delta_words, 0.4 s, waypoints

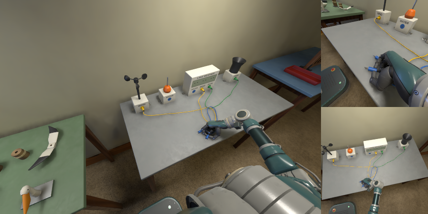R 279 649 339, -32 86 -41, -78 0 62, 0, tips 18 35 106, 19 57 107, 6 43 71, -10 40 63, -21 39 57. Base. Head -24 48. Camera 646, 0 74 67, 100 0 0

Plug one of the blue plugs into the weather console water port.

R right 1 up 5 near 1 tipnear 1 close 1t501509496i501491496m500500495r500500496l500500496 B500500500
